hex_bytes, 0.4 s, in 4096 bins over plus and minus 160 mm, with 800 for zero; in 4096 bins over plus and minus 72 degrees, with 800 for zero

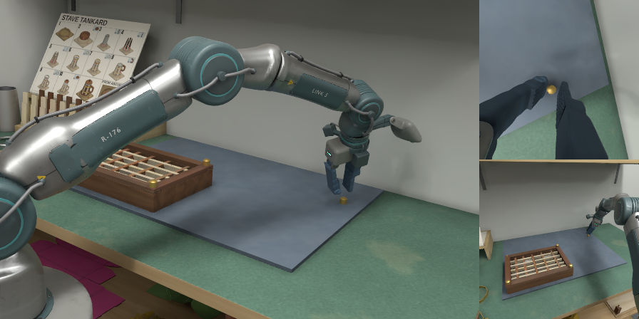R 285 451 1191, 7 91 41, 91 -23 35, 21. Base. Camera 506, 2 32 95, 100 -6 0

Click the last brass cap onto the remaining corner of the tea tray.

8017FD8A8800800800C3D800800800
